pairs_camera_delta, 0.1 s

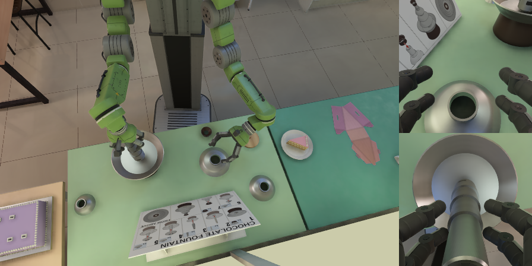R -266 42 856, -3 40 92, -100 1 -4, 42, tips 19 -29 146, 18 29 146, -18 29 147, -18 -28 147. L 86 84 977, -74 63 25, -55 -77 33, 75, tips 19 46 147, 18 -45 147, -18 -46 147, -18 46 147. Base. Camera 1820, 3 -40 -92

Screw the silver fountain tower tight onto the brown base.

R: position x=+0 y=+0 z=+0 rotation rx=+0.0 ry=-0.1 rz=-0.3 grip=-7 thumb thumb_x=+0 thumb_y=+4 thumb_z=+0 index index_x=+0 index_y=-4 index_z=+0 middle middle_x=+0 middle_y=-5 middle_z=+0 ring ring_x=+0 ring_y=+6 ring_z=+0 | L: position x=+0 y=+0 z=+0 grip=+1 thumb thumb_x=+0 thumb_y=+0 thumb_z=+0 index index_x=+0 index_y=+0 index_z=+0 middle middle_x=+0 middle_y=+0 middle_z=+0 ring ring_x=+0 ring_y=+0 ring_z=+0 | base forward=+0 left=+0 turn_left=+0.0
